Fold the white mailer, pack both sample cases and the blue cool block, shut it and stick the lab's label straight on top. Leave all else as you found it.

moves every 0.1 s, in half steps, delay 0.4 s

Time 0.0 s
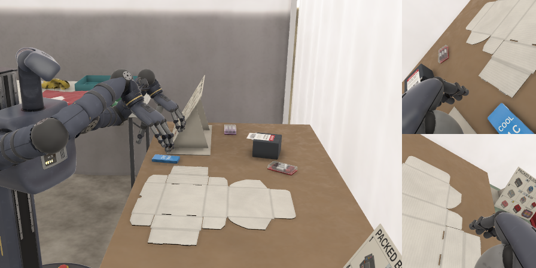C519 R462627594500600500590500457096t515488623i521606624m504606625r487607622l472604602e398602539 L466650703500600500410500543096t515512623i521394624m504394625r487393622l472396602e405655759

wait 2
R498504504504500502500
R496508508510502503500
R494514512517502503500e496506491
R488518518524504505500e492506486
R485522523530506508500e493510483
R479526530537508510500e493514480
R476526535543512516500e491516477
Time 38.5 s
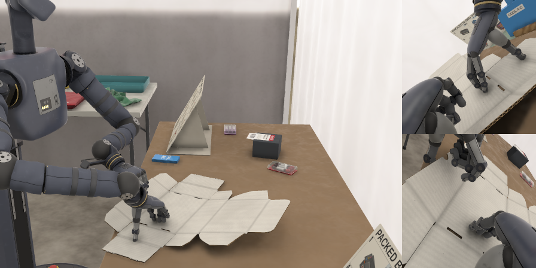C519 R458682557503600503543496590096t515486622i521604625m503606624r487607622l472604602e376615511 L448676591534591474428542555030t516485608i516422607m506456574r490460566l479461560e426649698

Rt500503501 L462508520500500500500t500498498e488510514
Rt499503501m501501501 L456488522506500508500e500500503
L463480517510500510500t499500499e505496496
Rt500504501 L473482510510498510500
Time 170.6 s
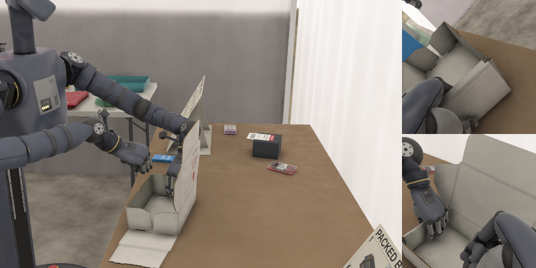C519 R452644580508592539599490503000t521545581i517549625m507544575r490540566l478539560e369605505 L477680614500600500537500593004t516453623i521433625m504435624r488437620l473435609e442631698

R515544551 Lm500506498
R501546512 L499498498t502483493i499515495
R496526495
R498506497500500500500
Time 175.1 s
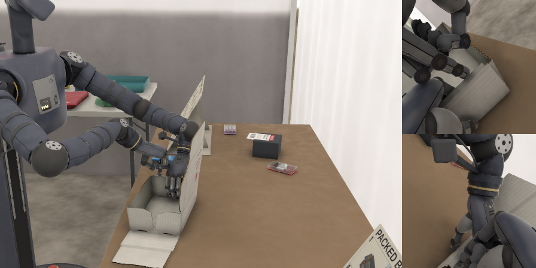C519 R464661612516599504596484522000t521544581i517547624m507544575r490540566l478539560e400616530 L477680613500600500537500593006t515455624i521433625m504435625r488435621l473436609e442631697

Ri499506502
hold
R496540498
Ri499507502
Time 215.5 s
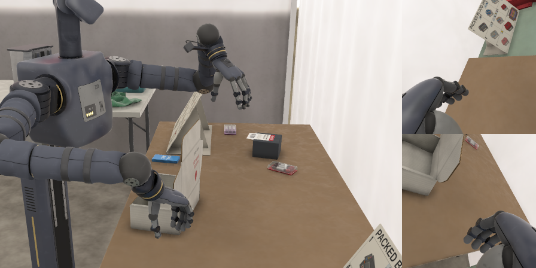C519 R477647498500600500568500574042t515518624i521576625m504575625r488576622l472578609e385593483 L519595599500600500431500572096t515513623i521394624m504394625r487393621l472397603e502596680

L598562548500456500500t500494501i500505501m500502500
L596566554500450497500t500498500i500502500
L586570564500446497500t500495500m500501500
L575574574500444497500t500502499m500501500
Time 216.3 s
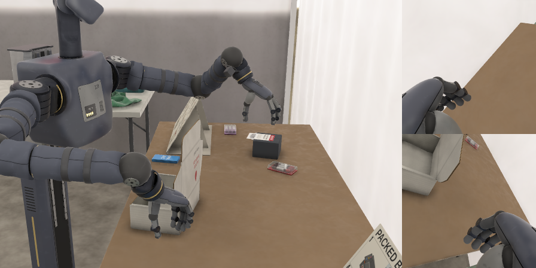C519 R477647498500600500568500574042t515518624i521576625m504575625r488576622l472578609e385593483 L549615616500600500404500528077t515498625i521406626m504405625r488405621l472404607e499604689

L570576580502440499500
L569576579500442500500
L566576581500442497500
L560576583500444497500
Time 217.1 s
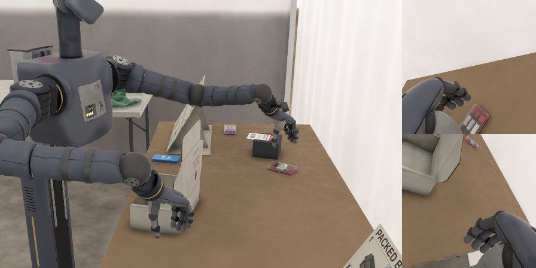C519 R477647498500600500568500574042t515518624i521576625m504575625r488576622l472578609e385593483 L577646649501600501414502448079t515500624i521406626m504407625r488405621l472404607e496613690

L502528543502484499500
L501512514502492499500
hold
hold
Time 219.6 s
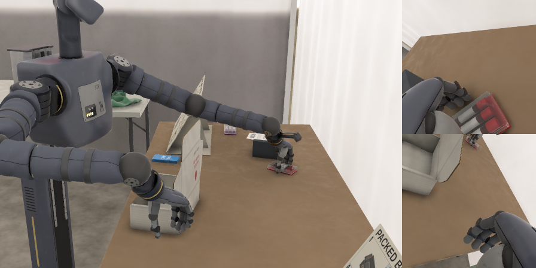C519 R477647498500600500568500574042t515518624i521576625m504575625r488576622l472578609e385593483 L583681673501600502441502420079t515500624i521406626m504407625r488405621l472404607e494622685

Lt500496500i500504500m500505500r500505500l500507501
Lt500496500i500504500m500505500r500505500l500507500
Lt500496500i500504500m500505500r500505500
Lt500496500i500504500m500505500r500505500l501505500
Lt500496500i500504500m500505500r500505500l500506500
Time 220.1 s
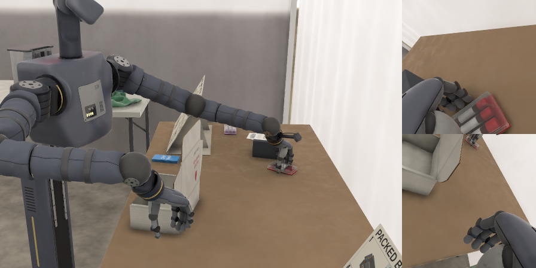C519 R477647498500600500568500574042t515518624i521576625m504575625r488576622l472578609e385593483 L583681673501600502441502420071t515497624i521409626m504411625r488410621l472416609e494622685

Lt500496500i500504500m500505500r500505500l500506500
Lt500496500i500505500m500505500r500505500l500505500
Lt500501500i500505500m500499500r500505500l500505500
Li500505500m500499500r500500501l500505500
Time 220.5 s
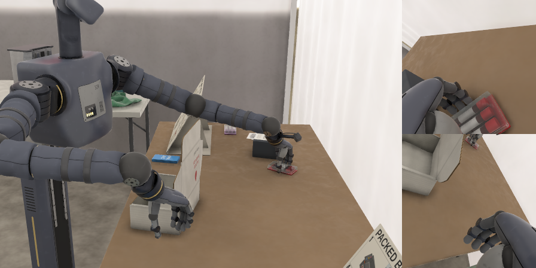C519 R477647498500600500568500574042t515518624i521576625m504575625r488576622l472578609e385593483 L583681673501600502441502420062t515492624i521414626m504417625r488416621l472423609e494622685

Lt500499500i501500500m500501500l500501500
Lt500491500i500502500m500503500r500501500l500492500
Lt501483499i500505499m500505499
Lt501480498i500509499m500505499r500503499
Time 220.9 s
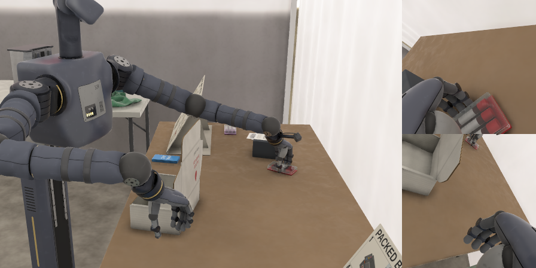C519 R477647498500600500568500574042t515518624i521576625m504575625r488576622l472578609e385593483 L583681673501600502441502420056t515491625i521420626m504420626r488421621l472430609e494622685

L500496500i500509499m500506499r500503499
L500480500t500481498i500510499m500507499l501500500
L500458500
L500426500l500501500
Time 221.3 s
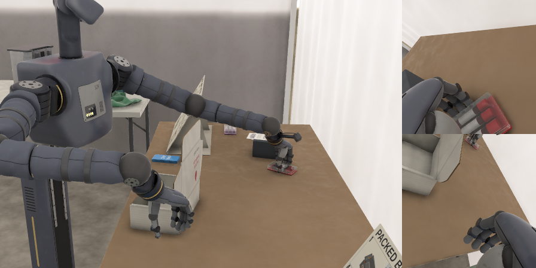C519 R477647498500600500568500574042t515518624i521576625m504575625r488576622l472578609e385593483 L583681673501600502441502420054t515489625i521420626m504420626r488421622l472426609e494622685

L498406501
L498412501e508464521
L500436500
L500466500
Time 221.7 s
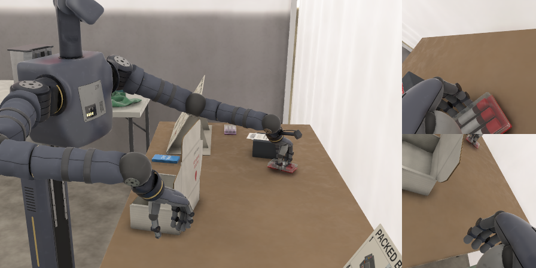C519 R477647498500600500568500574042t515518624i521576625m504575625r488576622l472578609e385593483 L583677673501600502441502420053t516489625i521421625m504421625r487421622l473424609e494621686

hold
hold
hold
L500464500500510500500
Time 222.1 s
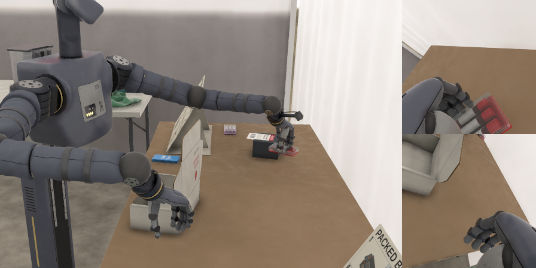C519 R477647498500600500568500574042t515518624i521576625m504575625r488576622l472578609e385593483 L583659673501600502441502420053t516489625i521421625m504421625r487422621l472425609e496615690

L500426500500520500500
L500390503499528498500
L498374501500532500500
L501362502500534500500
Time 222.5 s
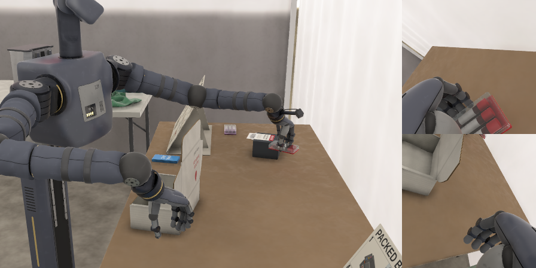C519 R477647498500600500568500574042t515518624i521576625m504575625r488576622l472578609e385593483 L583658673501600502440502420053t516489625i521421625m504421625r487422621l472425609e496614691

L500360500500536500500e505440521
L498360501500536500500e504438516
L496366498500538500500e504440509
L479390485500538500500
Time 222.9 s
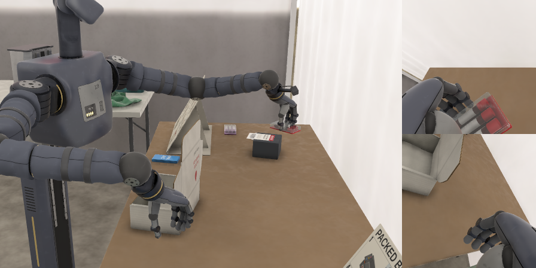C519 R477647498500600500568500574042t515518624i521576625m504575625r488576622l472578609e385593483 L583634673502600502425502434053t516489625i521421625m504421625r487422621l472425609e496608697

L458418466500540500500
L428456441500542500500
L403482424500546500500
L392498415498548501500
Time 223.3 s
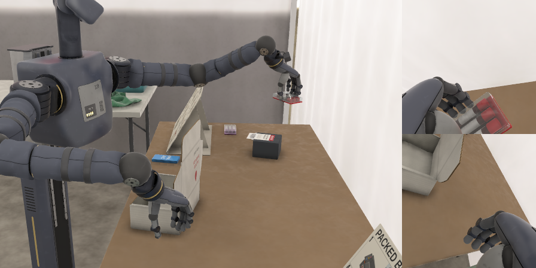C519 R477647498500600500568500574042t515518624i521576625m504575625r488576622l472578609e385593483 L582605673502600501410503457053t516489625i521421625m504421625r487422621l472425609e497595700

L391502413498546501500
L391502411498546501500t499481498i499510499m501507499e494510509
L391502411500546503500
L393500412500546503500
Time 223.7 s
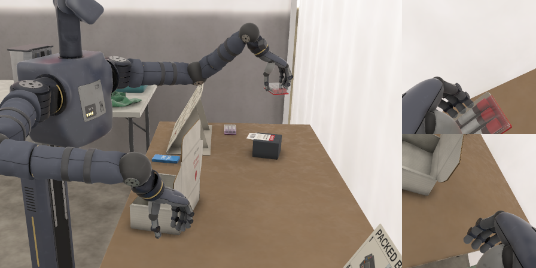C519 R477647498500600500568500574042t515518624i521576625m504575625r488576622l472578609e385593483 L566597659503600501401503489053t516489625i521421625m504421625r487422621l472425609e495594705

L393500412498548501500e507500485
L393500412498548501500e508490484
L391500411500546503500e515492469
L391500411500546503500e521498453
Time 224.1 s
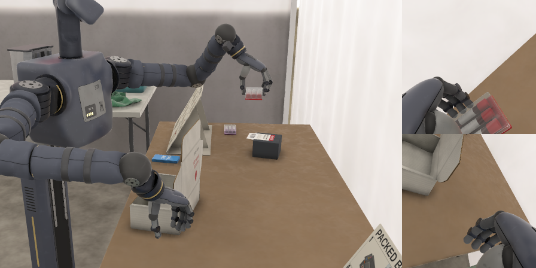C519 R477647498500600500568500574042t515518624i521576625m504575625r488576622l472578609e385593483 L543597641503600500403503522053t515489625i520421625m504421626r487422621l472425609e494597707

L391500411498548501500e519484454
L391500411498548501500e520480449
L391500411498546501500
L391500411500546503500
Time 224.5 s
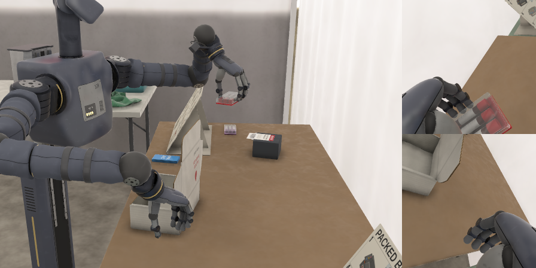C519 R477647498500600500568500574042t515518624i521576625m504575625r488576622l472578609e385593483 L521597622503600499416503554053t515489625i520421625m504421626r487422621l472425609e496596703

L393498409498546501500
L393498412498548501500
L394500414498548501500
L397506419498546501500
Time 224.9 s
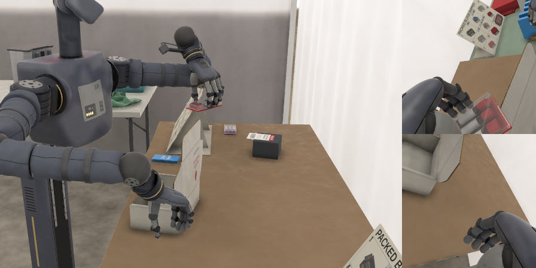C519 R477647498500600500568500574042t515518624i521576625m504575625r488576622l472578609e385593483 L501597606502600498436503577053t515489625i520421625m504421626r487422621l472425609e500594691

L409520428500544500500
L445564454500538500500
L481612484498532501500
L501638502498530501500e480616544
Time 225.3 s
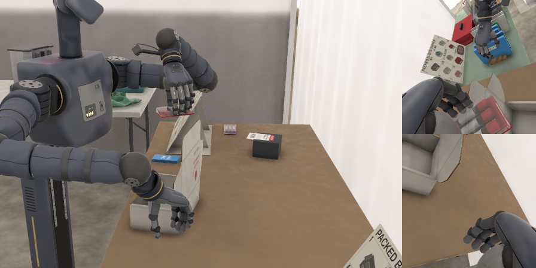C519 R477647498500600500568500574042t515518624i521576625m504575625r488576622l472578609e385593483 L475597584501600497471503596053t515489625i520421625m504421626r487422621l472425609e503593670

L505640506498530501500e473610551
L501638502498530501500e469594549
L499636498500530500500
L503628498500524500500
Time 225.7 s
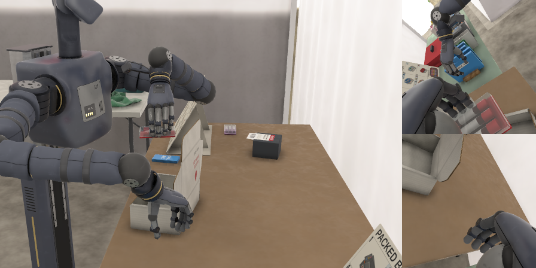C519 R477647497500600500568499574042t515518624i521576625m504575625r488576622l472578609e385593483 L465613576500600497498503600053t515489625i520421625m504421626r487422621l472425609e502602661

L509618499500518500500
L512604499
L513592498
L512584496499500498500
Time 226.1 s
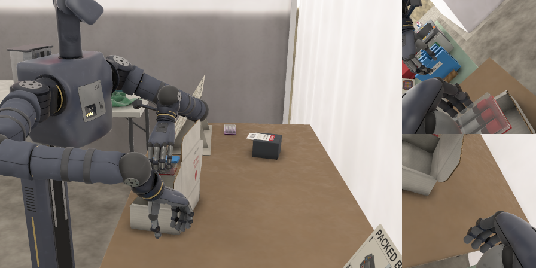C519 R477647498500600500568499574042t515518624i521576625m504575625r488576622l472578609e385593483 L465643576499600497520503598053t515489625i520421625m504421626r487422621l472425609e495622670

L508578497
L504566499
L503550500
L500530500
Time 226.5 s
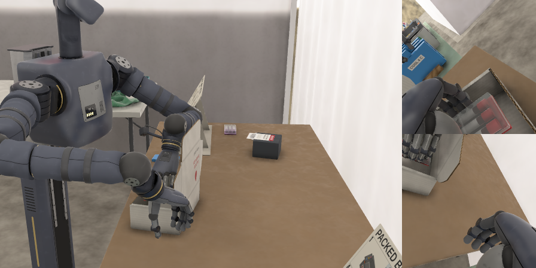C519 R477647498500600500568500574042t515518624i521576625m504575625r488576622l472578609e385593483 L467662576499600497526503597053t515489625i520421625m504421626r487422621l472425609e490632676

L500518500
hold
Lt500481497m500507498r501502500
hold
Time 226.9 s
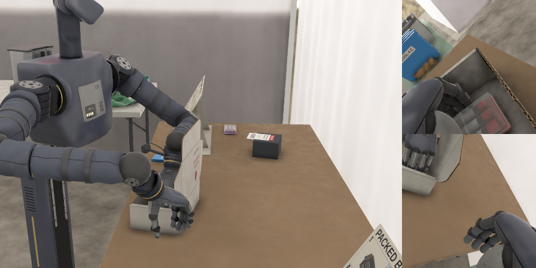C519 R477647498500600500568500574042t515518624i521576625m504575625r488576622l472578609e385593483 L469678575499600497526503597053t515489625i520421625m504421626r487422621l472425609e486637678

hold
L500500500t500490499i500505499m500503499r500501500
Lt500500501i500501500m500500501r499500500
Lt500501500i500498500m500498500r500498500l500498500
Lt500502500i500497500m500497500r500497500l500497500
Lt500503500i500496500m500496500r500496500l500495500
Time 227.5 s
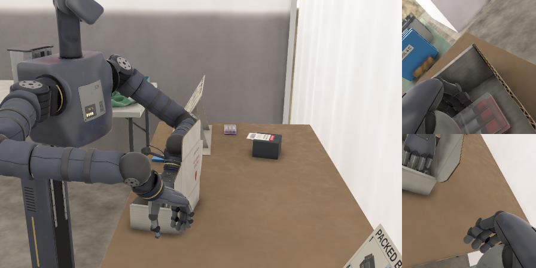C519 R477647498500600500568500574042t515518624i521576625m504575625r488576622l472578609e385593483 L469679575499600497526503597053t515489624i520421625m504421625r488421622l472425609e485638678

Lt500507500i500492500m500491500r500491500l500489500
Lt500505500i500492500r500491500l500486499
Lt500502500
hold
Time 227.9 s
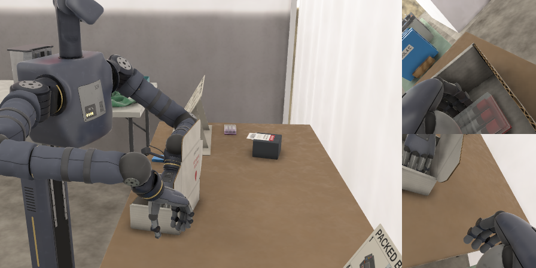C519 R477647498500600500568500574042t515518624i521576625m504575625r488576622l472578609e385593483 L469679575499600497526503597057t515491625i520419625m504419626r488420622l472424609e485638678

hold
L498480501
L497446502
L494412502
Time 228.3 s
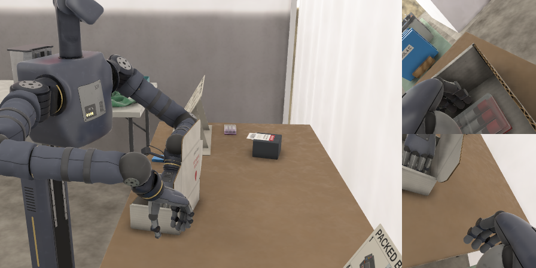C519 R477647498500600500568500574042t515518624i521576625m504575625r488576622l472578609e385593483 L469679575499600497526503597071t515497625i521411625m504411626r488410622l472409608e485638678

L488392504
L485394503
L486414505
L491446504
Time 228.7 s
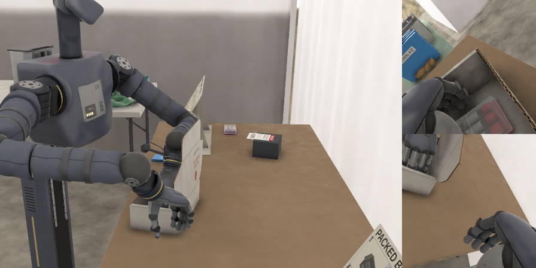C519 R477647498500600500568500574042t515518624i521576625m504575625r488576622l472578609e385593483 L468674575499600497526503597071t515496625i521410625m504411626r488410622l472408608e486637678

L496476501
hold
L500500500
hold
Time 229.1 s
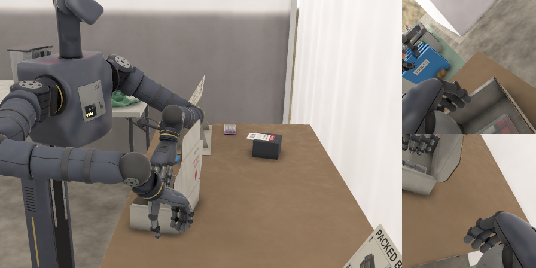C519 R477647498500600500568500574042t515518624i521576625m504575625r488576622l472578609e385593483 L466653576500600497526503597071t515496625i521410625m504411626r488410622l472408608e492629674

R500492500 L500482500
R500478500 L500448500
R498466501 L500410500500498500500
R498464501 L500380500
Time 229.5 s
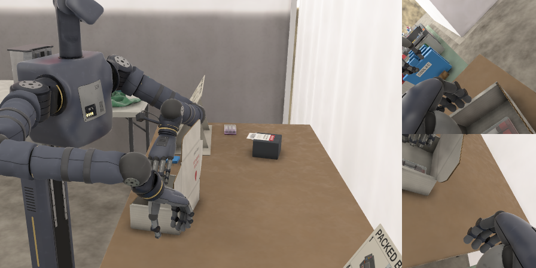C519 R477647498500600500568500574042t515518624i521576625m504575625r488576622l472578609e385593483 L465650576499600497526503597071t515496625i521410625m504411626r488410622l472408608e492628673

R500458503 L500362500501496502500
R501448502 L500358500
R500442500 L503362500502496499500
R501440502 L507366503502496499500
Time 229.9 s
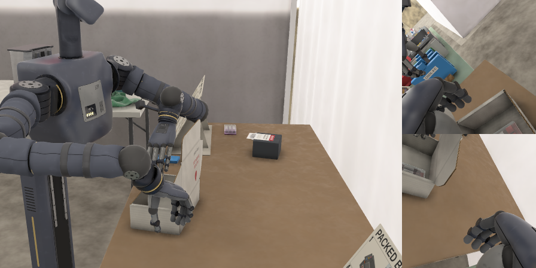C519 R477642498500600500568500574042t515518624i521576625m504575625r488576622l472578609e384592483 L465637576499600497525503597071t515496625i521410625m504411626r488410622l472408608e495623671

R500440503 L534398517502496499500
R500440503e506478498 L584452538501494502500
R500440503e506478501 L620490554501490502500
R504440505e508478501 L634502559501490502500
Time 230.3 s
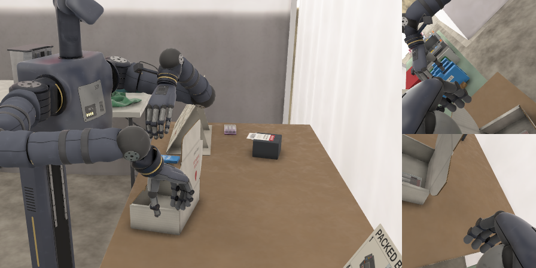C519 R477631498501600500568500574042t515518624i521576625m504575625r488576622l472578609e385590483 L466607576500600497522503597071t515496625i521410625m504410626r488410622l472408608e501605662

R501440504 L631502559502490499500
R498440501 L629502555502490499500
R497440500 L622506553502490499500
R500440500 L616514552502490499500
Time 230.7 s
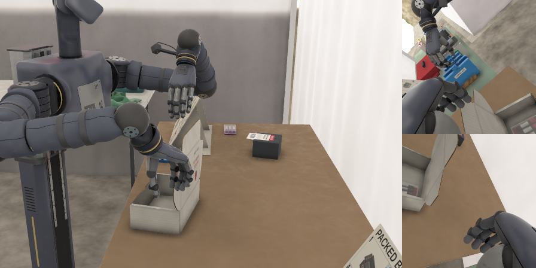C519 R477618498501600500568500574042t515518624i521576625m504575625r488576622l472578609e386586483 L484597585499600498517502599071t515496625i521410625m504410626r488410622l472408608e503598668

R501448502 L588548540502492499500
R501460502 L541596520502494499500e485544538
R498468501 L507616503502494499500e481554536
R498470501 L496596498
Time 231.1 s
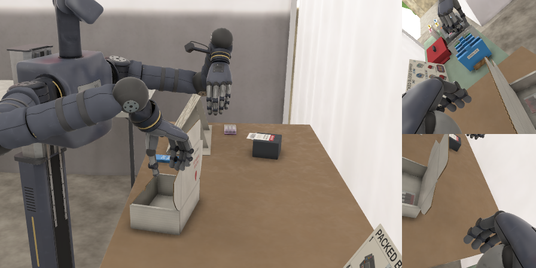C519 R477605499501600500568499574042t515518624i521576625m504575625r488576622l472578609e388582483 L511598597499600499510501600071t515496625i521410625m504410626r488410622l472408608e502599680

R500476500 L496560498
R500488500 L500528500
L500506500
hold
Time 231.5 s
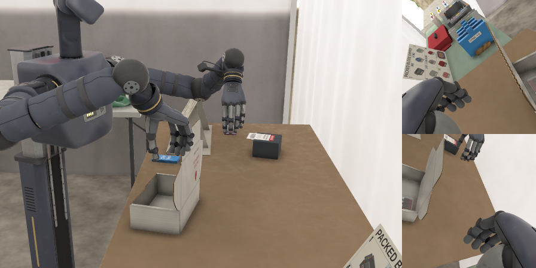C519 R477597499500600500568500574042t515518624i521576625m504575625r488576622l472578609e390579484 L519617601499600500505500600071t515496625i521410625m504410626r488410622l472408608e499606687

hold
hold
hold
L500500500
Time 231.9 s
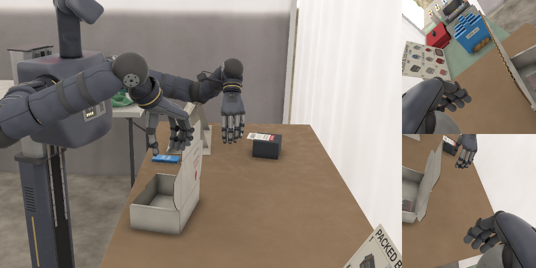C519 R477594499500600500568500574042t515518624i521576625m504575625r488576622l472578609e391578484 L519623601499600500505500600071t515496625i521410625m504410626r488410622l472408608e497610689

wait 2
R498496501e500490500 L500496500
R498484501e497478500 L500484500e500484500
R500468500e498464501 L500466500e500466500
R500454500e503456500 L498452501e502456499
R498448501e506456501 L498448501e503454498
R498456501e503462500 L500456500e500460497
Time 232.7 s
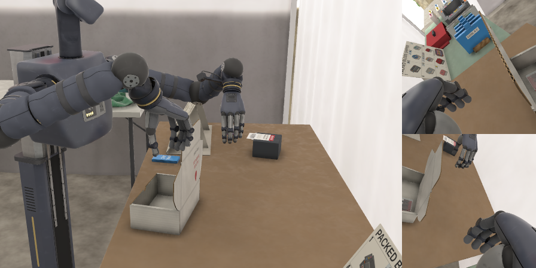C519 R477594499500600500568500574042t515518624i521576625m504575625r488576622l472578609e391577484 L519622600499600500505500600071t515496625i521410625m504410626r488410622l472408608e497610689

R500458500e500460500 L500460500e499460498
R500458500e500456500 L500460500e500456500
R500458500e500458500 L500458500e500458500
R500464500e500460500 L498464501e498462501
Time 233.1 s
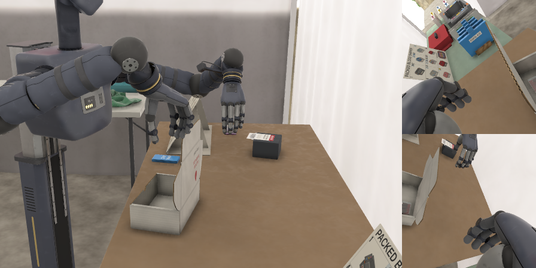C519 R477585499500600500568500574042t515518624i521576625m504575625r488576622l472578609e391569484 L519613600500600500505500600071t515496625i521410625m504410626r488410622l472408608e498602689

R500478500e497468500 L498478501e497470502
hold
hold
L502500499
